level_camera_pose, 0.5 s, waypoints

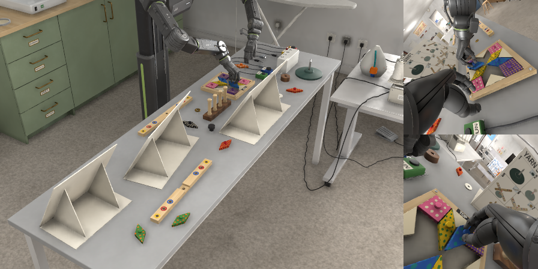R 168 1190 2259, 0 100 0, 84 0 -54, 8, tips 13 28 105, 20 48 106, 5 49 105, -8 34 51, -18 33 47. L 254 1136 2411, 0 100 0, 30 0 95, 27, tips 12 -20 104, 20 -59 106, 5 -59 105, -8 -34 55, -17 -33 50. Base. Camera 1249, 0 56 83, 100 1 0
R542798815500600500584500446008t500500500i500500500m500500500r500500500l500500500 L564784853500600500530500595027t500500500i500500500m500500500r500500500l500500500 B500500500

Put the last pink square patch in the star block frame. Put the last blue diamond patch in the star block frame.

R542801815500600500584500446000t500504499i499497499m500498499l500500501 L563784853500600500530500595027l499500499
